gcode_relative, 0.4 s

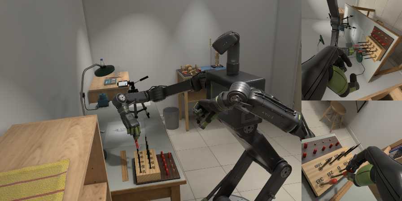R 540 -149 193, -1 0 -100, -30 95 0, 2, tips 15 39 124, 23 55 125, 6 58 125, -10 43 56, -22 42 51. L 373 262 401, 65 -18 -74, 28 96 2, 10, tips 18 -29 106, 18 -64 108, 7 -44 74, -10 -40 66, -21 -39 60. Base. Camera 788 1033 837, -27 -90 -34, -94 32 -8

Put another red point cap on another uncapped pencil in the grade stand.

T1 G91 G1 X-0.9 Y0.5 Z-5.2 A0.0 B0.0 C0.0 S0.0
T2 G91 G1 X0.0 Y0.0 Z0.0 A0.0 B0.0 C0.0 S9.8
